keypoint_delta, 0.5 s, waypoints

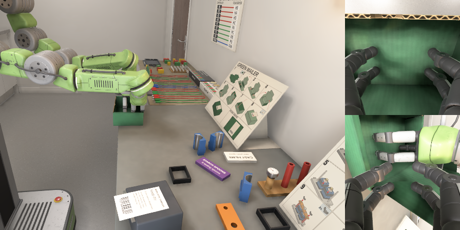R -127 392 994, -13 58 81, -9 -82 57, 30, tips 18 -23 147, 18 23 147, -18 22 146, -18 -22 147. L -177 486 1074, 2 100 0, -14 0 99, 76, tips 18 46 146, 18 -46 146, -18 -46 146, -18 46 146. Base. Camera 1353, 3 41 91, 100 -7 0

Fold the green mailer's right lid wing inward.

R470494476503510490502505499t500500500i500500500m500502501r500500500 L499510501497501505499500496t500499500i500497502m500499500r500499500 B500500500
